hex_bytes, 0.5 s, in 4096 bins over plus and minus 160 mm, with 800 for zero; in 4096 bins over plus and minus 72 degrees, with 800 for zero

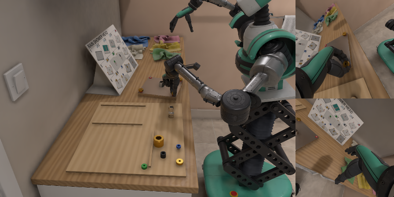R 190 386 1501, 0 100 0, -100 0 10, 96, tips 15 -12 123, 21 106 124, 4 106 125, -13 107 122, -28 104 102. L 113 588 1100, 1 100 -1, 1 -1 -100, 17, tips 17 -32 124, 24 -65 125, 6 -64 125, -10 -40 59, -21 -40 53. Base. Camera 625, -1 49 87, 100 3 0

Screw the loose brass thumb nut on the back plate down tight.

80080080080080080000080080080080080080080080080080080080080080080080A806803802807455C8B80585F8158067C180A7FF7C1808800800800800800800800800800
